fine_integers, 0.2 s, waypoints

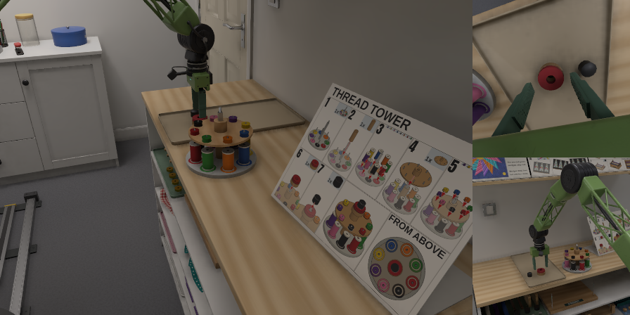R 895 179 870, 0 0 -100, 5 100 0, 68. Base. Camera 535 -995 1369, 34 81 -48, 92 -39 0
89544,17916,87008,-707,-31380,12,6773,0,0,0

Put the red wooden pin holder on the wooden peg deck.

89620,17887,83751,-609,-31401,-2,6773,-5,-56,-4
